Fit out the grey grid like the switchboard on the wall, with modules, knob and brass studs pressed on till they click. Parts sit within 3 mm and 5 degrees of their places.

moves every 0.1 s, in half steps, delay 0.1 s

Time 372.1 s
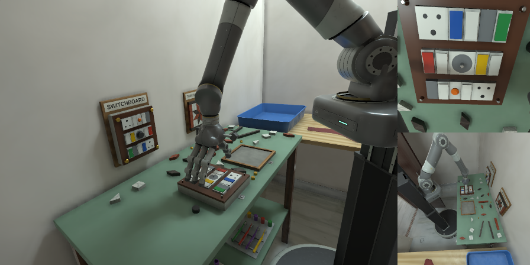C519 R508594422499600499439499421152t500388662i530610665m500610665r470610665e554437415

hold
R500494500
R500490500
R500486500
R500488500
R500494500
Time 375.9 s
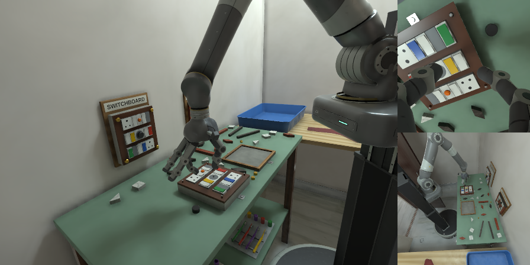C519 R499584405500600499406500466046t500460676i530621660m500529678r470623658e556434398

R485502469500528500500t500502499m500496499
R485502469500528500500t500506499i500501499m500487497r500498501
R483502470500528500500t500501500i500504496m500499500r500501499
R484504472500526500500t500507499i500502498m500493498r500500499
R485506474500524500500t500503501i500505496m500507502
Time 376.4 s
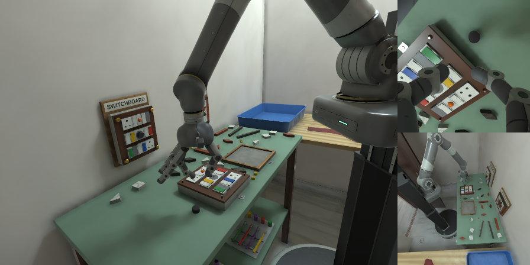C519 R494585397500600499400500492032t500468675i530620661m500523677r470620661e554437390

R489508477500522500500r500505496
R489508477500522500500r500503497
R489512481500518500500i500504496r500503497
R490516485501514502500r500505496
R495520489501510502500r500505496
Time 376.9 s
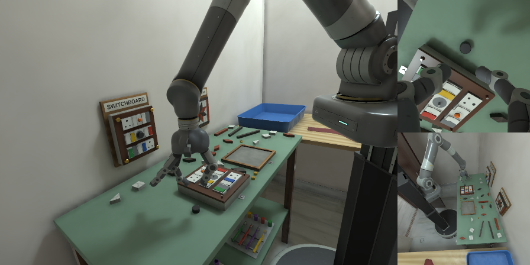C519 R491588391500600500401500512035t500470676i530622659m500528678r470618663e551440385

R499522494500506500500i500504496
R499522498i500503497r500505496
R498520501
R500516500
R502512499
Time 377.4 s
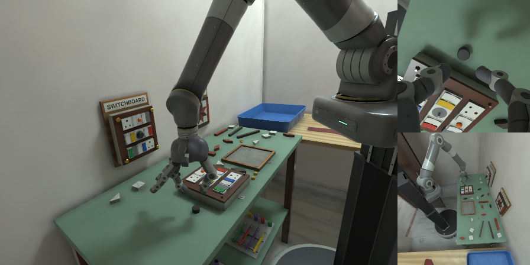C519 R491593390500600500401500514035t500470676i530621660m500528678r470624658e548444384

R500508500i500503497
R501504502
R501502502
Ri500503497
hold
Ri500503497
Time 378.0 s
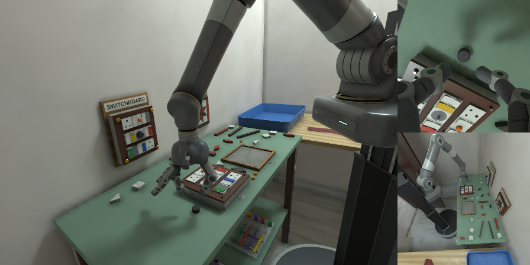C519 R491595390500600500401500514035t500470676i530618663m500528678r470623658e548445384

R500500500i500503497
R500502500i500503497
R500508500i500503497
R500516500
R500526500
R500536500
R500544500i500506495
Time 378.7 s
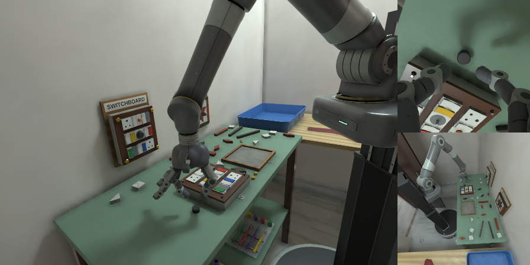C519 R491599390500600500401500514035t500470676i530616665m500528678r470623658e544449384

R500544500
R500540500
R502530499i500505496
R500518500i500505496
R500508500i500505496
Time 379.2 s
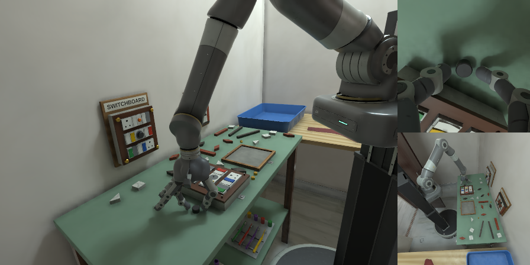C519 R491610390500600500401500514035t500470676i530619662m500528678r470623658e540455384

R500502500i500504496
Ri500503497
hold
hold
R500504500t500509500m500491500
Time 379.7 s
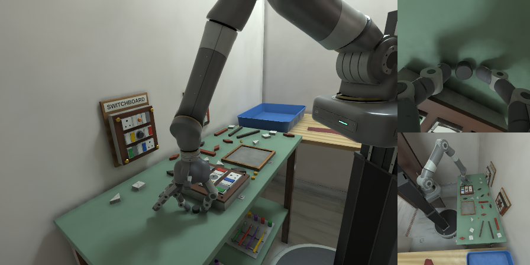C519 R491610390500600500401500514035t500470676i530624657m500528678r470623658e540455384

Rt500503499m500496499r500501499
R500506500t500508498i500495504m500489497r500498501
Rt500513496i500493506m500484494r500494505
R498506501t500513496i500493506m500483494r500492507
R498508501i500492506m500486495r500493505
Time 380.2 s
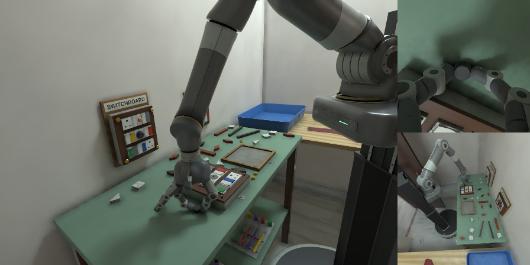C519 R491611390501600500401501514021t500475675i530619662m500519676r470616665e539456384

Ri500492506r500494504
Ri500492506r500495503
R496502502i500492505r500493504
R496492502i500492505r500492505
R498472501i500492505r500492504
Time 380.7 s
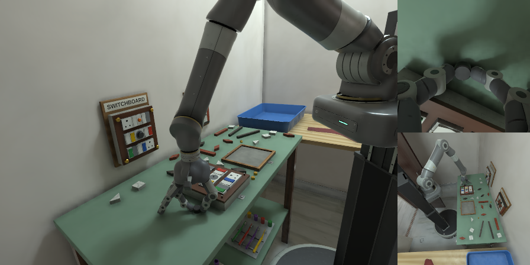C519 R491610390501600500401501514021t500475675i530607670m500519676r470606671e540455384

R500452500i500492505r500493504
R504434503e534454492
R507422510500498500500r500495502
R519426538500496500500
R537444571502494499500
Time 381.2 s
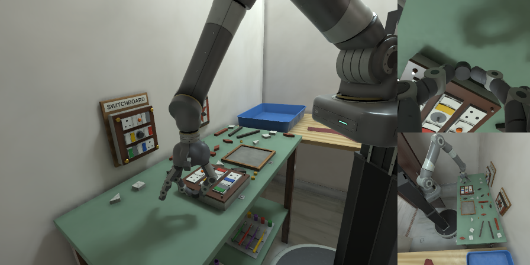C519 R493592394499600500401499513021t500475675i530599675m500519677r470596676e549442386

R549468590499492498500r500498501
R550488593499490498500
R546502589500490500500
R540510576502492499500
R531520554501496497500
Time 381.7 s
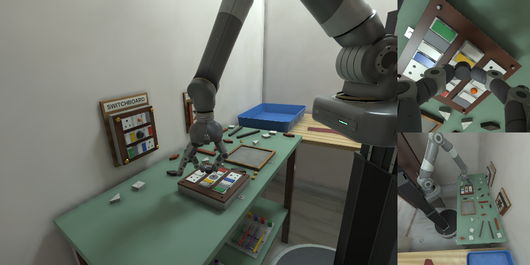C519 R506589418499600500400499504021t500475675i530599675m500519677r470595676e554435402

R519528533
R508526516500498500500
R502518504
hold
R499502498
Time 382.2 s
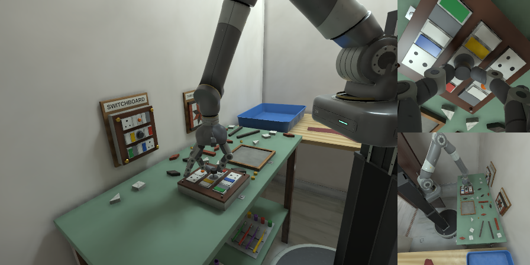C519 R508595422500600500400500503021t500475675i530599675m500519677r470595677e551438406

hold
hold
R500504500
R498508501
R498514501499500498500
R498516501
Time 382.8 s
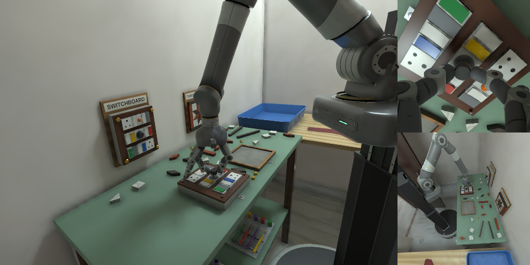C519 R508596422500600500400500503021t500475675i530599675m500519677r470595677e550439406

R500514500
R500510500
R500504500
hold
hold
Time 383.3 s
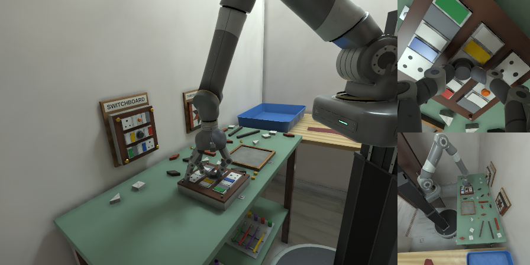C519 R508599422501600499400501503021t500475675i530599675m500519677r470595677e548441407

Rt500505499m500493498
R500498500t500501500m500499500
Rt500499500m500501500
R500498500t500497500m500503500
R500498500
R500496500
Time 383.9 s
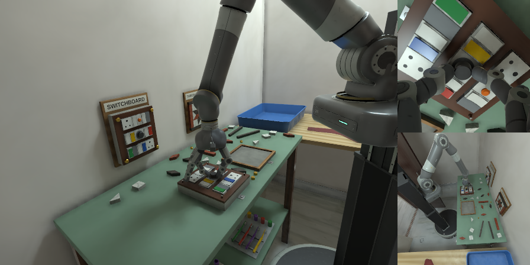C519 R508598422501600499400501503026t500473675i530599675m500522677r470595677e549441407

R500490500i500507496m500502500r500509496
R502484499i500514491m500503500r500517491
R503482501t500499500i500519487m500503501r500523486
R501484502501500502500i500517487m500503501r500519487
R500490500i500513490
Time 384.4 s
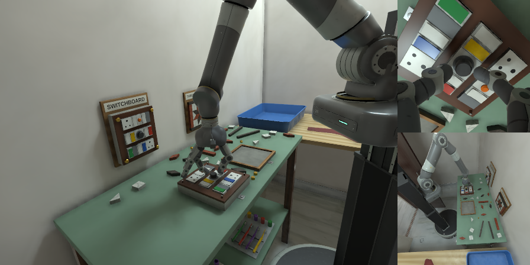C519 R508595422500600500400500503030t500472675i530614666m500525677r470613666e551438406

Rr500508493
Ri500504497
hold
Rt500503500i500501499m500496500r500502498
Rt500504500m500495500
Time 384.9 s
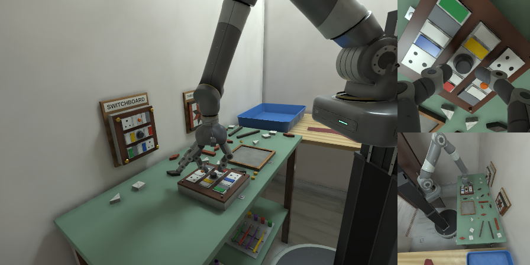C519 R508594422500600500400500503032t500471675i530624657m500526678r470624658e552438406

R500502500
R500504500t500504500m500495500
Rt500504500m500495500
R500502500t500504500m500495500
R500502500t500504500m500495500
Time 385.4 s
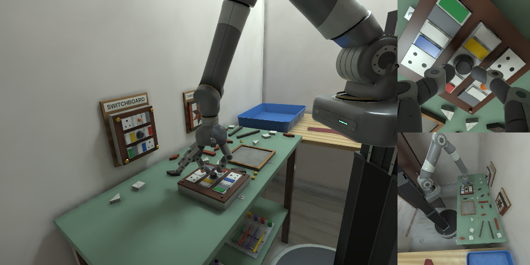C519 R508595422500600500400500503019t500477675i530625657m500519678r470624657e551438406

R500502500t500504500m500495500
R500502500t500504500m500495500
R500502500t500504500m500495500
R500504500t500504500m500499500
R501506502t500504501
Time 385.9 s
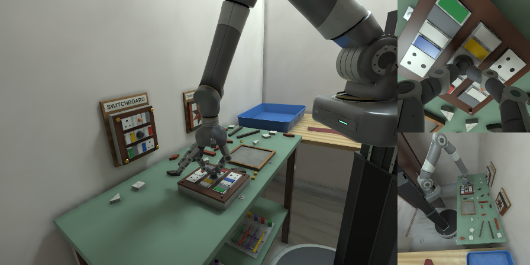C519 R508595422500600500400500503008t500482675i530625657m500513678r470624657e551439406

R501508502t500504501
R502512499t500504500m500501500
R502518499t500505500
R500522500t500505500
R500522500t500505500
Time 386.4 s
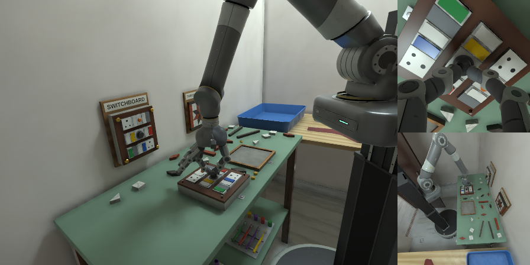C519 R508596422500600500400500503006t500486676i530625657m500515678r470624657e550439406

Rt500503500m500501500
Rt500505498i500498502m500492498r500498502
Rt500510496i500493506m500484494r500493506
R497522499t500514494m500478491
Rt500514494i500494505r500494505
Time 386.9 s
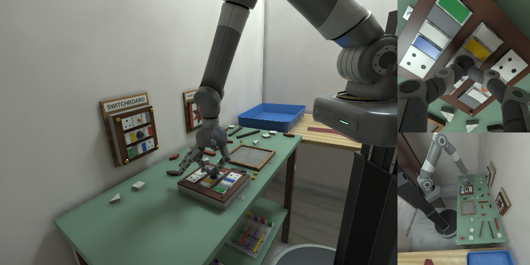C519 R508596422500600500400500503005t500487675i530620661m500516677r470620661e550439406

R498516501t500508496i500499501m500484494r500499501
R500508500t500499499i500504497m500494498r500504497
R500494500t500493501i500507494m500501501r500507494
R500476500t500492501m500503501
R502462499m500504501
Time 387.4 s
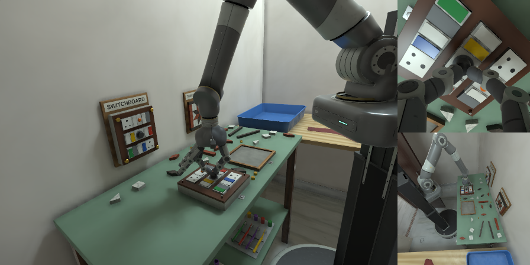C519 R508594422500600500400500503008t500484675i530623659m500515678r470622659e552438406

R502460499t500496501m500503501r500503497
R500472500i500503497m500501500r500504496
R498484501
R500492500
hold
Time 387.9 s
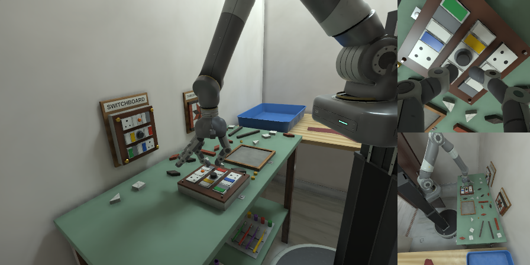C519 R508587422500600500400500503014t500480676i530623659m500517678r470622659e556433405

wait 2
Rt500497502m500504502
Rt500479507m500521506
Rt500458507m500547506
Rt500439501m500562500
Rt500444494m500554494
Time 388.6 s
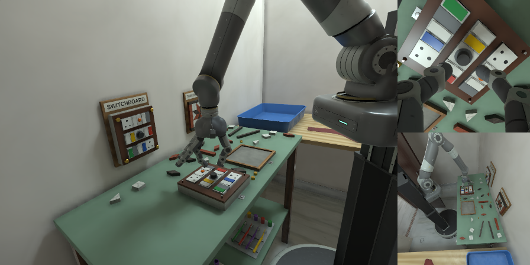C519 R508587422500600500400500503068t500456683i530623659m500547685r470622659e556433405

hold
Rt500479494
hold
hold
R500496500t500507499i500502498m500492500r500503497
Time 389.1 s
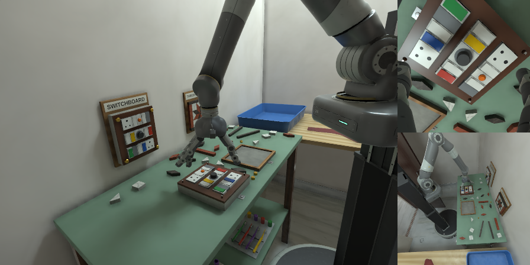C519 R508587422500600500400500503152t500408676i530623659m500590678r470622659e556433405

R500492500t500512500m500488500
R500484500m500489500
R501478502t500509499m500490500
R506476513t500508499m500489500
R511478526500496500500t500507499m500489499
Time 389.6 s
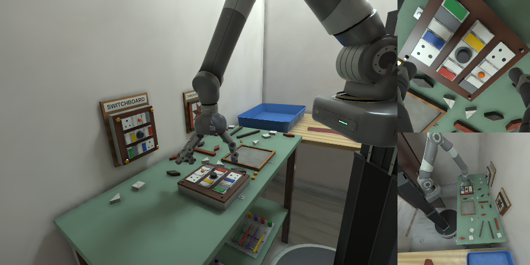C519 R508583423500600500400500503131t500421677i530622660m500575679r470621660e560431405

R518484540500494500500t500507499m500490499
R523490551500494500500t500507500m500489500
R525494559500494500500t500507500m500488500
R528496566502492499500t500508500m500487500
R533498571501492497500t500509500m500488500e509498531
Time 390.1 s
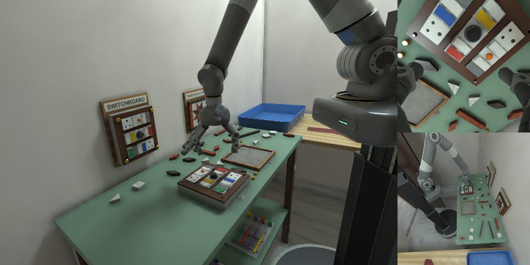C519 R514580436499600500400499497104t500431676i530622660m500558678r470621660e564428413

R533500573499492498500t500509500m500488496e509500536
R533500575500492500500t500509500m500488491
R533500575500492500500t500509500m500487485
R532500574500492500500t500510500m500488486
R532500574502490499500t500510500m500489491
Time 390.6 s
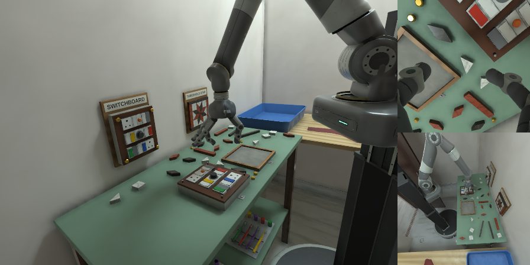C519 R523580456500600499401500489072t500442676i530622660m500537667r470621660e567428424

R533500575502490499500t500511495m500490496
R533500575500492500500t500512490m500491499
R533500575500492500500t500512485
R532500574500492500500t500512486m500496500
R532500574500492500500t500510490
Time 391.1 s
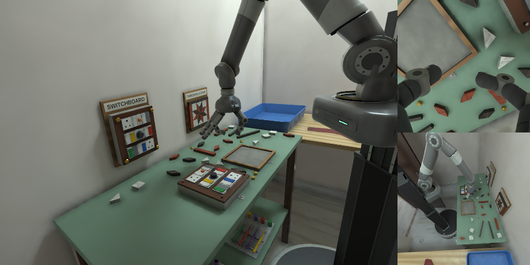C519 R532580477500600499402500480041t500460665i530622660m500524660r470621660e571430437

R534500574502492499500t500508495
R533500575503492501500t500506499
R532500574501492502500t500505501
R533500573500490500500t500506501
R532498574502492499500t500504499i500502498m500496498r500503497
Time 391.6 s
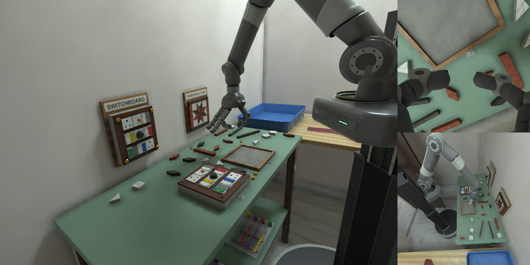C519 R541580498500600500404500472029t500471658i530622660m500523660r470621660e576433448

R532498574502492499500t500503500i500503497m500500499
R533500573500492500500t500502499i500502498m500496498r500503498
R533504575500492500500t500501500i500505496m500502501r500505496
R532510574500492500500
R528520566500492500500r500502498
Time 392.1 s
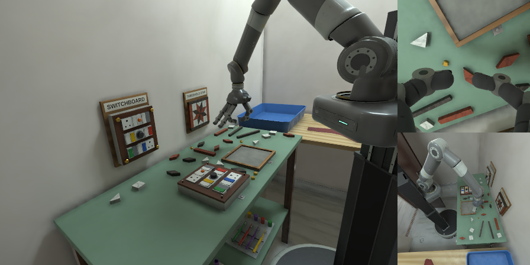C519 R550580519500600500407500464023t500475658i530622659m500521659r470624658e581439460

R526532557503492501500i500501499
R518544540r500502498
R509550522500498500500
R503548510
R501542502
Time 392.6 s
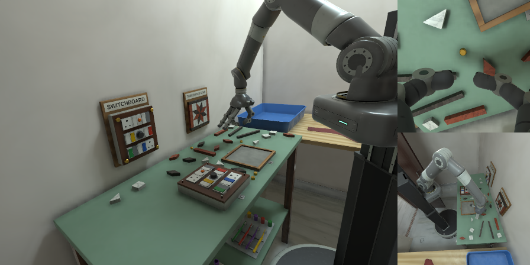C519 R555591530500600499409500459025t500475658i530625657m500523660r470623659e581449470

R502534499503500501500
R502526499e489514505
R500518500
R498510501
hold
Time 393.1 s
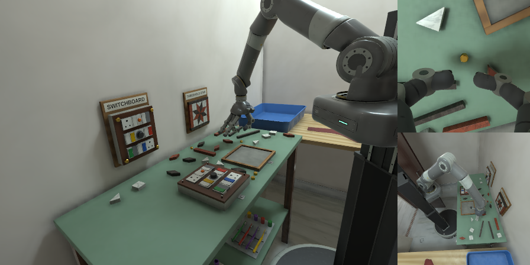C519 R555599531500600500409500459025t500475658i530625657m500523660r470623659e579453472

hold
hold
R499504498
R499512498
R500522500
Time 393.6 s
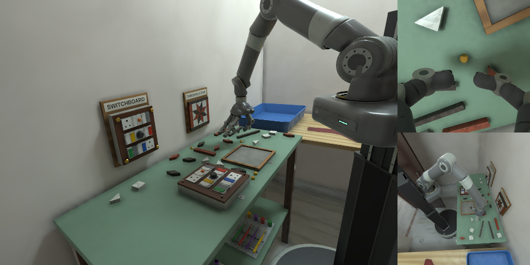C519 R555600530500600500409500459025t500475658i530625657m500523660r470623659e579454473

R498532501
R497544499
R497548499
R500544500
R500536500
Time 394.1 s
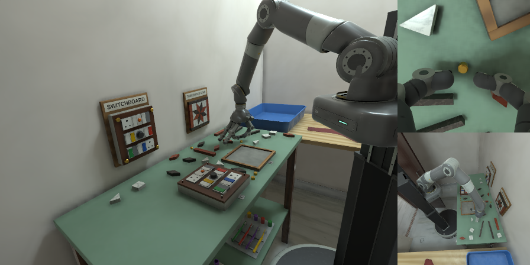C519 R555612531500600500409500459025t500475658i530625657m500523660r470623659e577462477

R500524500
R500514500
R500506500
hold
hold
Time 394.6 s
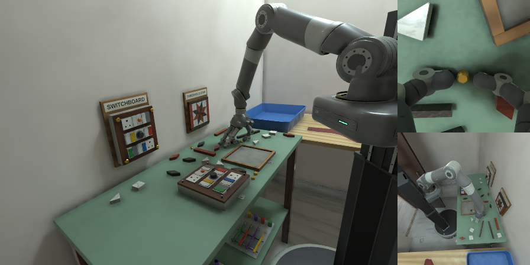C519 R555615531500600500409500459025t500475658i530625657m500523660r470623659e576465478

R502500499t500504500m500496500r500502498
R501502497t500505500m500495500
Rm500495500
R500504500t500504500m500495500
Rm500495500
R500504500t500503500
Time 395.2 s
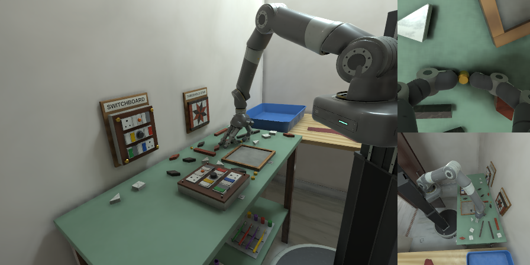C519 R555616530500600500409500459014t500480658i530625657m500517660r470622660e576465478

R500506500t500499500m500499500
R500508500t500501499i500496503m500496498r500500499
Rt500503498i500493506m500492496r500496503
R502506499t500505498i500493506m500491496r500493506
R502498499t500506498i500492506m500491496r500491507
R503488501i500492506r500491507
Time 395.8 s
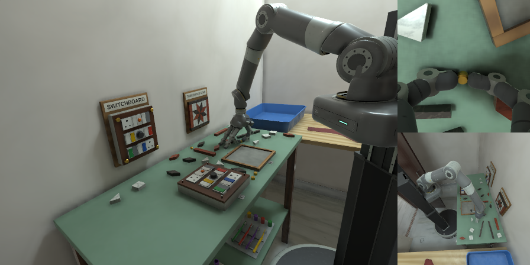C519 R555616530499600500409499459011t500480657i530620661m500514659r470618662e577465479

R503470501i500492506r500492506
R499450498t500506497i500492505m500491496r500494504
R496430493i500492505
R490420485499504498500i500492505
R469432455499510498500i500492505r500496502
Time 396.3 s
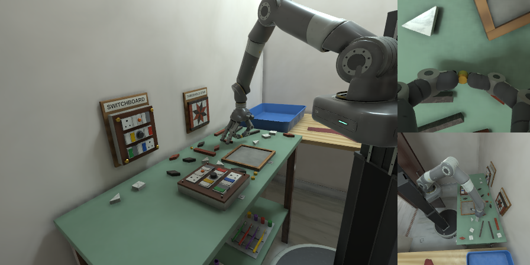C519 R555603529500600500409500460010t500481657i530607670m500514659r470608670e578454472

R447452424498514496500i500492505r500495503
R435476405500518496500
R433492399500520496500i500496502r500495503
R435500398498518496500
R434500401499518498500e447490433
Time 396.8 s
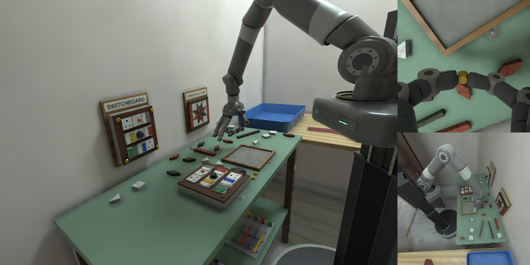C519 R539594507502600500403502474010t500481657i530598675m500514659r470603673e567445454

R433500399499518498500
R432500398498518496500i500499500
R433500399500518496500
R433500399501518497500
R433500399501520497500i500498501
